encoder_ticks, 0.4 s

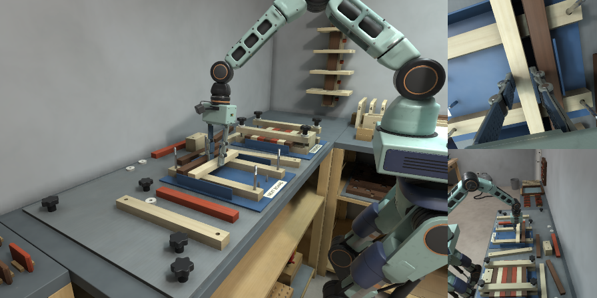R joints 2 45 16 92 -6 42 -68, 570 132 69, 2 14 -99, 99 -14 0, 29. Torso joints 365. Base. Camera 183 919 401, 39 -86 -32, -91 -41 0
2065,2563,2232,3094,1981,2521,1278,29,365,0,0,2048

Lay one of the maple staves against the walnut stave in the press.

2065,2565,2232,3094,1980,2519,1278,44,365,0,0,2048
